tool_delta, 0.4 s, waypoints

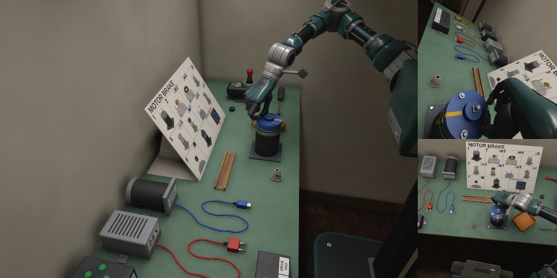R 149 542 845, -5 100 -4, -76 -6 -65, 5, tips 17 32 106, 18 62 108, 7 43 69, -10 42 61, -22 40 54. Base. Camera 682, -2 59 80, 100 4 0

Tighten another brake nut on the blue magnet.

R501502500500505427499t501501500i500500500m500500505r500499505l501499505 B500500500
